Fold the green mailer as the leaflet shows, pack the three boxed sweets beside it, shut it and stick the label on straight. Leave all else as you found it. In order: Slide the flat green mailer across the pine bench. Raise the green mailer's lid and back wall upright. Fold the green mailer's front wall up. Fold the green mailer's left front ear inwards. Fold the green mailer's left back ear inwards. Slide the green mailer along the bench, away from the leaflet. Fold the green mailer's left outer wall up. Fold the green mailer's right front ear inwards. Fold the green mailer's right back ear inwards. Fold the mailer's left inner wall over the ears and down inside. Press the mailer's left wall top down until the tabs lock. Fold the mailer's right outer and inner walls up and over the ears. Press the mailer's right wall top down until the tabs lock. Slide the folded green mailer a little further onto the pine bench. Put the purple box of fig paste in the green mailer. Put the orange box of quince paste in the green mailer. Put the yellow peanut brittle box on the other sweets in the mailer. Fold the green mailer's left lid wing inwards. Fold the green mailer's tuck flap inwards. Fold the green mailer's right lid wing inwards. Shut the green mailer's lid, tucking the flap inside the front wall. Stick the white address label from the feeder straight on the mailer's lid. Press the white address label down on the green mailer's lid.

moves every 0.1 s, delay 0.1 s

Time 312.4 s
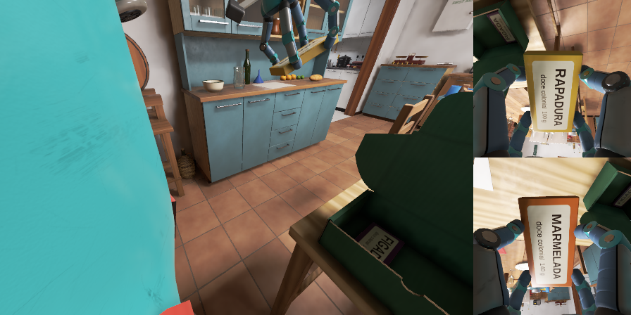C532 R613499209524588541487461591081t500450623i542500622m500544623r453500623e595468118 L526499338547588508420539545075t500545623i543500623m500457623r455500623e435470356 E557533

Rt499513499i479510495m490470492r533509492 Li470505491r531505492 E376498
Rt499513499i479510495m490470492r533509492 Li470505491r531505492 E366498
Rt499513499i479510495m490470492r533509492 Li470505491r531505492 E371498
Rt499513499i479510495m490470492r533509492 Li470505491r531505492 E391498
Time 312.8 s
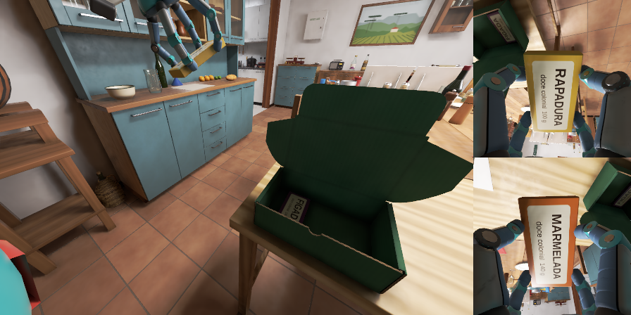C532 R608499264502588547446461575081t500450623i542500622m500544623r453500623e635469175 L471499337538588529408539502075t500545623i543500623m500457623r455500623e382470310 E529532

Rt499513499i479510495m490470492r533509492 Li470505491r531505492 E424499
Rt499513499i479510495m490470492r533509492 Li470505491r531505492
Rt499513499i479510495m490470492r533509492 Li470505491r531505492
Rt499513499i479510495m490470492r533509492 Li470505491r531505492
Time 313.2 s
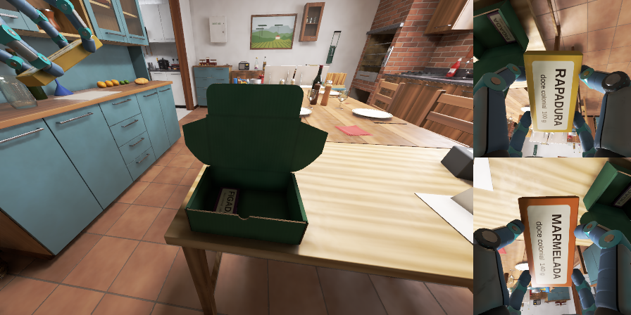C531 R585499303484588544421461548081t500450623i542500622m500544623r453500623e645469231 L430499317524588541414539466075t500545623i543500623m500457623r455500623e359470257 E506532

Rt499513499i479510495m490470492r533509492 Li470505491r531505492
Rt499513499i479510495m490470492r533509492 Li470505491r531505492
Rt499513499i479510495m490470492r533509492 Li470505490r531505492
Rt499513499i479510495m490470492r533509492 Li470505490r531505492
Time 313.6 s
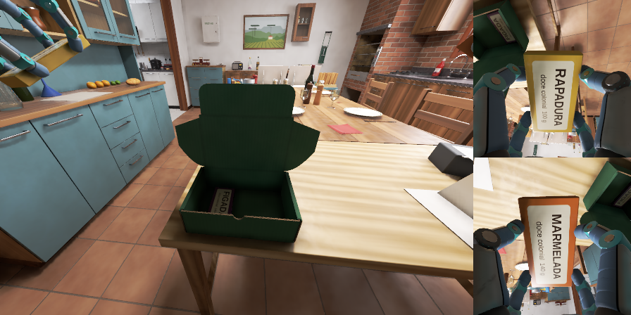C531 R584499304483588544421461547081t500450623i542500622m500544623r453500623e645469233 L429499316523588541414539465075t500545623i543500623m500457623r455500623e359470256 E505532

R492503502497502500500t499513499i479510495m490470492r533509492 Li470505491r531505492
R476513508492505498500t499513499i479510495m490470492r533509492 Li470505491r531505492
R464521513489506497500t499513499i479510495m490470492r533509492 Li470505491r531505492
R459525514488506497500t499513499i479510495m490470492r533509492 Li470505491r531505492
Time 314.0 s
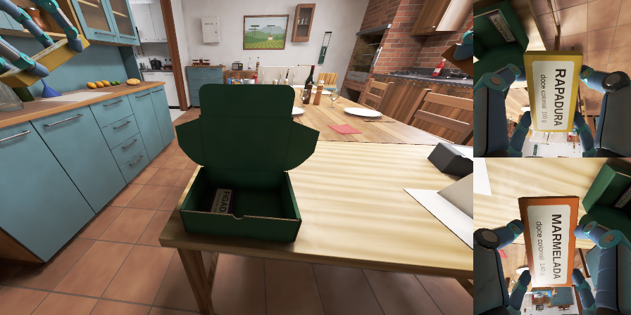C531 R579502305486591540422465552081t500450623i542500622m500544623r453500623e642473242 L429499316523588541414539466075t500545623i543500623m500457623r455500623e359471256 E505532

R459527511489506498500t499513499i479510495m490470492r533509492 Li470505491r531505492
R460527509491506498500t499513499i479510495m490470492r533509492 Li470505491r531505492
R461528508492505499500t499513499i479510495m490470492r533509492 Li470505491r531505492
R461529509493504499500t499513499i479510495m490470492r533509492 Li470505491r531505492
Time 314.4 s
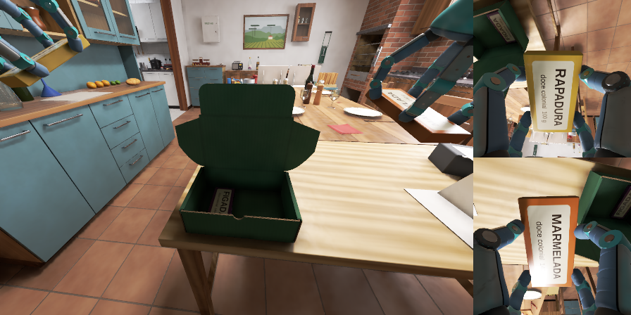C531 R560516311493597523427479565081t500450623i542500622m500544623r453500623e623484268 L429499316523588541414539465075t500545623i543500623m500457623r455500623e359470256 E505532

R461529509493504499500t499513499i479510495m490470492r533509492 Li470505491r531505492
R461529508493504499500t499513499i479510495m490470492r533509492 Li470505491r531505492
R461530507494504499500t499513499i479510495m490470492r533509492 Li470505491r531506492
R462530507495504499500t499513499i479510495m490470492r533509492 Li470505491r531506492
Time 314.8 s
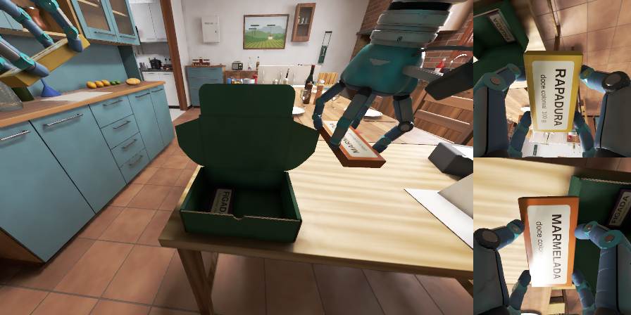C531 R545529314496599514430487571081t500450623i542500622m500544623r453500623e611490276 L429499316523588541414539465075t500545623i543500623m500457623r455500623e359470256 E505532

R462530508495503499500t499513499i479510495m490470492r533509492 Li470505491m500527493r531506492
R462530508494503499500t499513499i479510495m490470492r533509492 Li470505491r531506492
R462530507495503499500t499513499i479510495m490470492r533509492 Li470505491r531506492
R462530506495503499500t499513499i479510495m490470492r533509492 Li470505491r531506492
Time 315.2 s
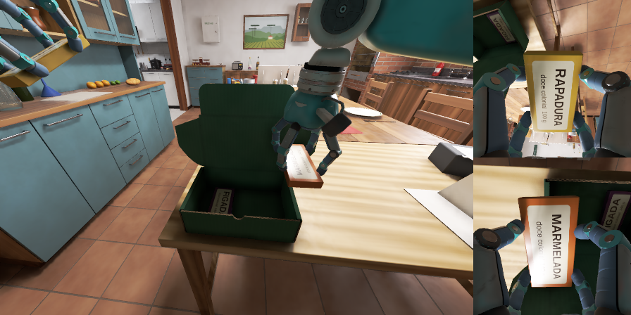C531 R528543318499600505434495575081t500450623i542500622m500544623r453500623e593497282 L429499316523588541414539465075t500545623i543500623m500457623r455500623e359470256 E505532

R469524505496502499500t499513499i479510495m490470492r533509492 Li470505491r531506492
R485511502t499513499i479510495m490470492r533509492 Li470506491r531506492
R497501500t499513499i479510495m490470492r533509492 Li470506491r531506492
Rt499513499i479510495m490470492r533509492 Li470506491r531506492
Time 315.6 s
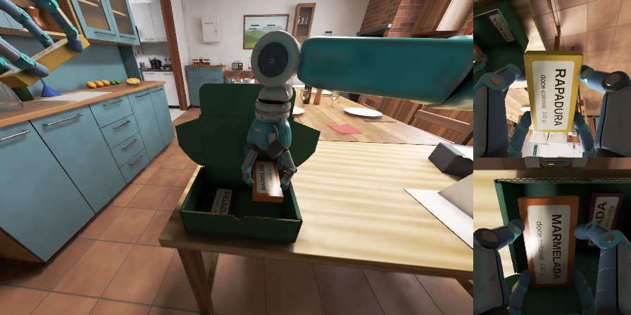C531 R516554320501600499436501577081t500450623i542500622m500544623r453500623e578501284 L429499316523588541414539465075t500545623i543500623m500457623r455500623e359470256 E505532

Rt499513499i479510495m490470492r533509492 Li470506491r531506492
R499503499t499513499i479510495m490470492r533509492 Li470506491r531506492
R499516500t499513499i479510495m490470492r533509492 Li470506491r531506492
R500525500t499513499i479510495m490470492r533509492 Li470506491r531506492
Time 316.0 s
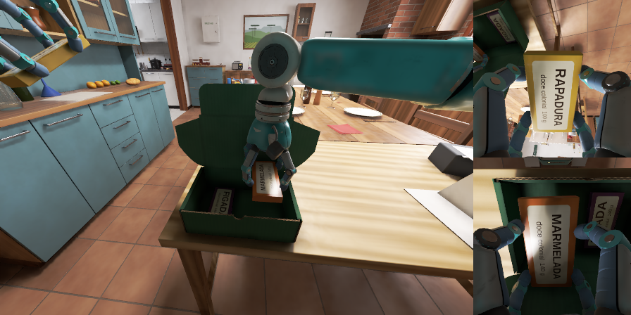C531 R515554320500600500436500577081t500450623i542500622m500544623r453500623e578501284 L429499316523588541414539465075t500545623i543500623m500457623r455500623e359470256 E505532

R500528500t499513499i479510495m490470492r533509492 Li470506491r531506492
R500528500t499513499i479510495m490470492r533509492 Li470506491r531506492
R500528499t499513499i479510495m490470492r533509492 Li470506491r531506492
R500524499t499513499i479510495m490470492r533509492 Li470506491r531506492
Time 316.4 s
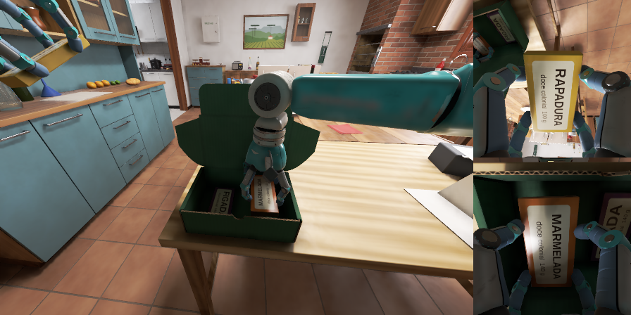C531 R515567320501600499436501577081t500450623i542500622m500544623r453500623e576507282 L429499316523588541414539465075t500545623i543500623m500457623r455500623e359470256 E505532

R500518498t499513499i479510495m490470492r533509492 Li470506491r531506492
R500513499t499513499i479510495m490470492r533509492 Li470506491r531506492
R500511500t499513499i479510495m490470492r533509492 Li470506491r531506492
R500509499t499513499i479510495m490470492r533509492 Li470506491r531506492
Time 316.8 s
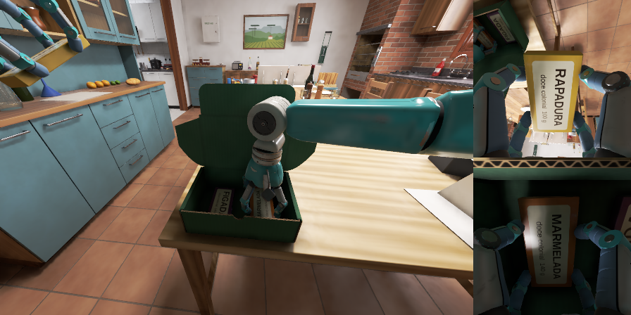C531 R515576320500600500436501577081t500450623i542500622m500544623r453500623e574510280 L429499316523588541414539465075t500545623i543500623m500457623r455500623e359470256 E505532

R500504499t499513499i479510495m490470492r533509492 Li470506491r531506492
Rt499513500i479510496m490470492r533509492 Li470506491r531506492
Rt499513500i479510496m490470492r533509492 Li470506491r531506492
Rt499513500i479510496m490470492r533509492 Li470506491r531506492
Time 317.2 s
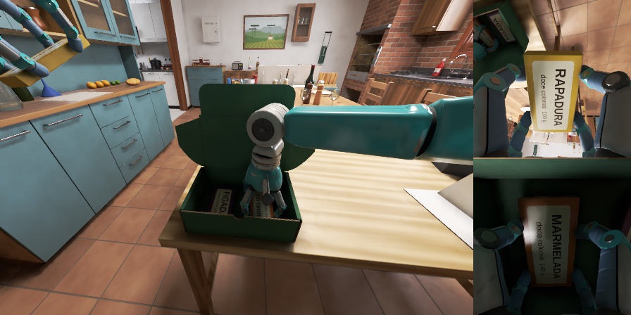C531 R515579320501600499436501577081t500450623i542500622m500544623r453500623e573511279 L429499316523588541414539465075t500545623i543500623m500457623r455500623e359470256 E505532

R500501499t499507500i488504498m496482497r519503497 Li470506491r531506492
Rt500501500i499501500m499498500r502501500 Li470506491r531506492
Rt500499500i501500500m500501500r499500500 Li470506491r531506492
Rt500497500i502500500m500502500r498500500 Li470506491r531506492
Rt500496500i503500500m500503500r497500500 Li470506491r531506492
Rt500494500i510500500m500510500r494500500 Li470506491r531506492
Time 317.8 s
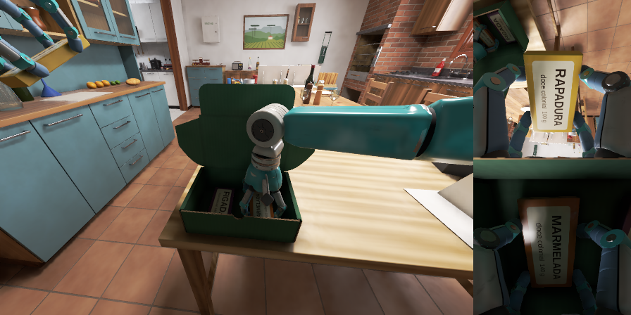C531 R515579320501600499436501577085t500447623i544500622m500546623r450500623e573512279 L429499316523588541414539465075t500545623i543500623m500457623r455500623e359470256 E505532

Rt500486499i522500500m500520499r485500500 Li470506491r531506492
Rt500489500i518500501m500517500 Li470506491m500527494r531506492
R500498499t500495500i510500500m500509500r492500500 Li470506491r531506492
Ri502500500 Li470506491r531506492
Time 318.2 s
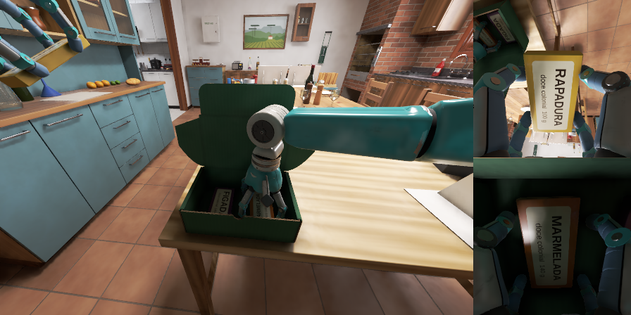C531 R515579320500600500436500577117t500434623i564500623m500564623r436500623e573512279 L429499316523588541414539465075t500545623i543500623m500457623r455500623e359470256 E505532

Rt500502500m500499500 Li470506491r531506492
Li470506491r531506492
R500494499 Li470506491r531506492
R500484499 Li470506491r531506492
R500474500 L507500499500503501500i470506491r531506492
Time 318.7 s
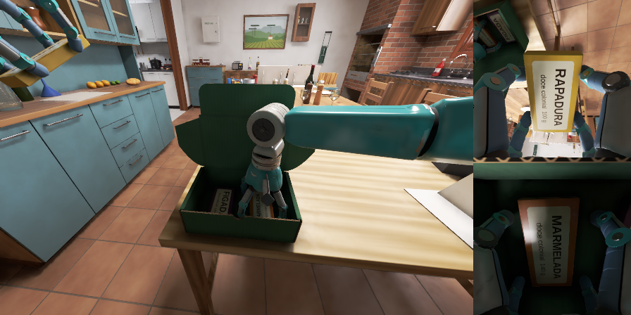C531 R516578320501600500436501577114t500436623i564500623m500564623r436500623e573511279 L429499316523588541414539465075t500545623i543500623m500457623r455500623e359470256 E505532

R500465500 L520504500499510504500i470506491r531506492
R500460500e509482508 L529508501497515506500i470506491r531506492
R500457500e508480509 L532509502497517507500i470506491r531506492
R508458498501499500500e516483505 L533511500498517507500i470506491r531506492
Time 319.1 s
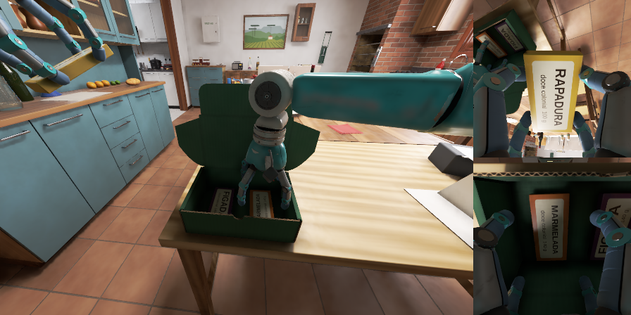C531 R515562320500600500436500577114t500436623i564500623m500564623r436500623e576506282 L438502317524591535408532479075t500545623i543500623m500457623r455500623e363474264 E505532

R523462493504497501500e533487499 L533513500498517506500i470506491r531506492
R536466490507496502500 L533514500498517506500i470506491r531506492
R540468489508496502500 L533516500497517506500i470506491r531506492
R539467490508496501500 L533518501497516506500i470506491r531506492
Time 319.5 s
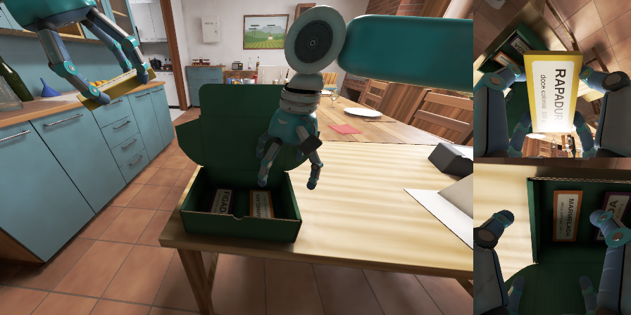C531 R526547318498600508433493574114t500436623i564500623m500564623r436500623e589499282 L453509317523594525403523503075t500545623i543500623m500457623r455500623e375480278 E505532

R538467490507495501500 L532519501498516506500i470506491r531506492
R539467490507495502500 L532521500498517507500i470506491r531506492
R539467489508496502500 L533523500498517507500i470506491r531506492
R538468489508496501500 L533524501498517506500i470506491r531506492
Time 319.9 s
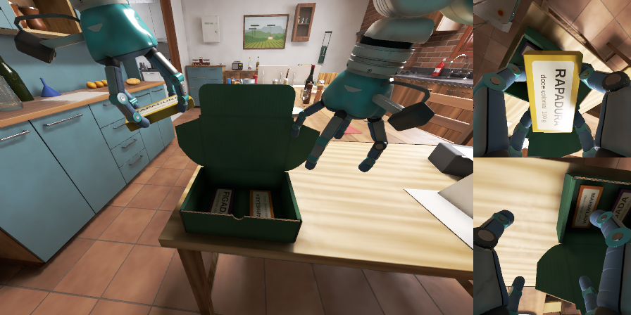C531 R544532314494598519428482568114t500436623i564500623m500564623r436500623e609493276 L468519318518597516405513527075t500545623i543500623m500457623r455500623e389484289 E505532

R538468490507495501500 L533526501497517506500i470506491r531506492
R539467490507495501500 L533527501498516506500i470506491r531506492
R539467490507496502500 L533529500498516506500i470506491r531506492
R538467489508496502500 L533531500498517506500i470506491r531506492
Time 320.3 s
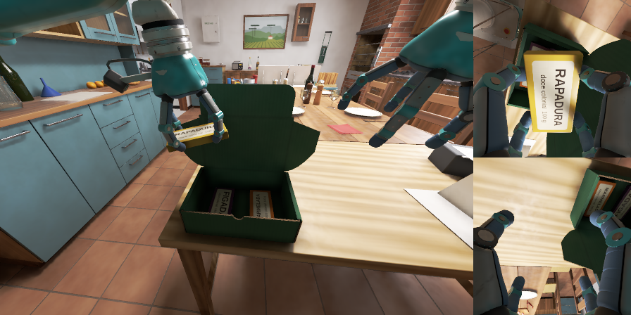C531 R561518310490595530424473560114t500436623i564500623m500564623r436500623e626485264 L482532319512599508414506550075t500545623i543500623m500457623r455500623e405489295 E505532

R538467489508496501500 L533533500497517506500i470506491m500526494r531506492
R539467490507495501500 L533534501498516506500i470506491r531506492
R539467490507495502500 L533536501498516506500i470506491r531506492
R531473491507496501500e516474456 L526530500498513505500i470506491r531506492
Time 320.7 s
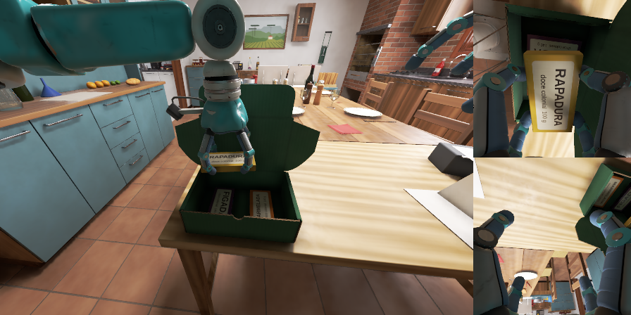C531 R580502306484590541421464550114t500436623i564500623m500564623r436500623e643471239 L498550320502600500432501573075t500545623i543500623m500457623r455500623e428495298 E505532

R515486495e507483477 L512514499500507502500i470506491r531506492
Re501494495 Li470506491r531506492
L499498500i470506491r531506492
Li470506491r531506492
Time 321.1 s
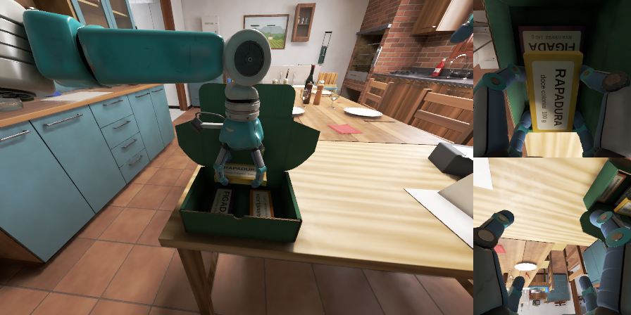C531 R584498305484588544420462547114t500436623i564500623m500564623r436500623e645466234 L502553319500600500436500577075t500545623i543500623m500457623r455500623e433496298 E505532

Li470506491r531506492
Li470506491r531506492
Li470506491r531506492
L500498500i470506491r531507492
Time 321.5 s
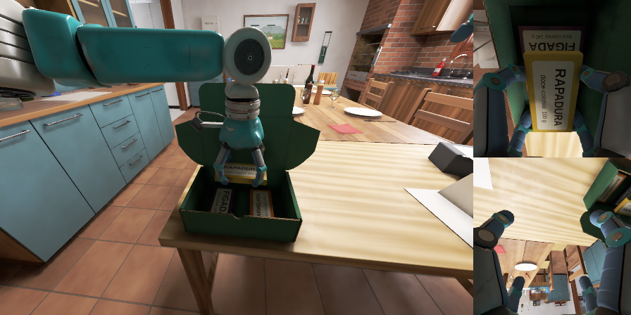C531 R584498305484588544420462547114t500436623i564500623m500564623r436500623e644466234 L502553320500600500436500577075t500545623i543500623m500457623r455500623e433496298 E505532

Li470506491r531507492
Li470506491r531507492
Li470506491r531507492
L500499499i470506491r531507492
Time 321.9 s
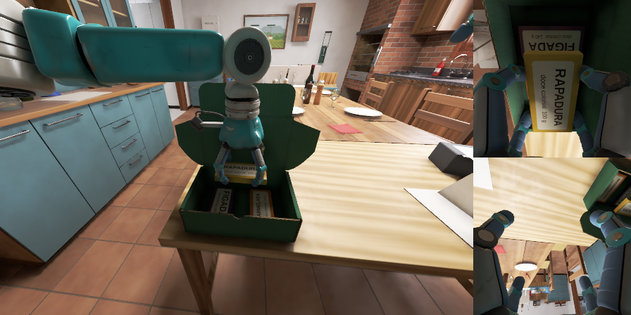C531 R584498305484588544420462547114t500436623i564500623m500564623r436500623e644466234 L502553320500600500436500577075t500545623i543500623m500457623r455500623e433496298 E505532

L500509499i470506491r531507492
L500521499i470506491r531507492
L500526500i470506491r531507492
L500527500i470506491r531507492
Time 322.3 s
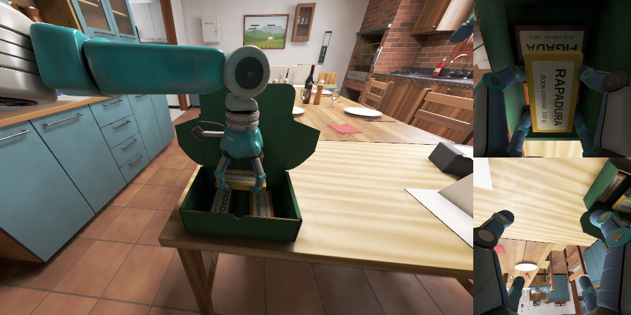C531 R584498305484588544420462547114t500436623i564500623m500564623r436500623e644466234 L502559320500600500436500577075t500545623i543500623m500457623r455500623e433498297 E505532

L500527499i470507491r531507492
L500526499i470507491r531507492
L500519499i470507491r531507492
L500514499i470507491r531507492
